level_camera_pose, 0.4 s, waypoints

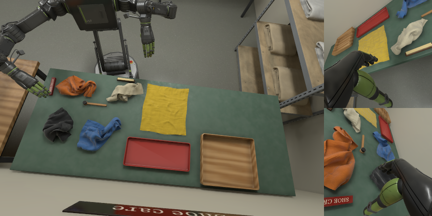R -648 879 412, 6 99 -16, 88 -13 -46, 96, tips 15 -12 123, 21 106 124, 4 106 125, -13 107 122, -28 104 102. L -44 808 690, 0 100 0, -18 0 98, 96, tips 15 12 123, 21 -106 124, 4 -106 125, -13 -107 122, -28 -104 102. Base. Camera 1005, 8 94 33, 100 -8 0
R338720353506599484588487454096t500500500i500500500m500500500r500500500l500500500 L489702422500600500482500598096t500500500i500500500m500500500r500500500l500500500 B500500500

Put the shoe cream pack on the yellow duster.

R331723370500600501600500497096 L489702423
